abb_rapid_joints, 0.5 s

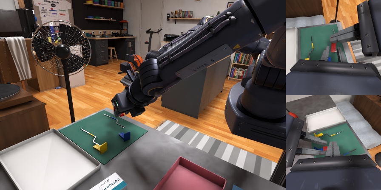R joints -36 86 30 50 -50 18 4, 499 440 92, 28 72 -63, 93 -38 -1, 1. L joints 85 35 53 107 -4 19 -72, 465 455 80, 63 -25 -73, -37 -93 0, 26. Torso joints 541. Camera 155 846 356, 47 -79 -39, -85 -52 4
T_ROB_R: MoveAbsJ [-36.4,86.5,30.1,49.6,-50.3,18.1,3.9], vmax, fine, tool0;
T_ROB_R: g_MoveTo 1.2;
T_ROB_L: MoveAbsJ [84.9,35.2,52.5,106.9,-4.4,18.7,-71.9], vmax, fine, tool0;
T_ROB_L: g_MoveTo 26.3;
Set_torso [541.2];

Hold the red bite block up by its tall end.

T_ROB_R: MoveAbsJ [-36.4,86.5,30.1,49.5,-50.3,18.1,3.8], vmax, fine, tool0;
T_ROB_R: g_MoveTo 0.0;
T_ROB_L: MoveAbsJ [85.7,34.8,53.2,106.9,-4.1,19.3,-72.1], vmax, fine, tool0;
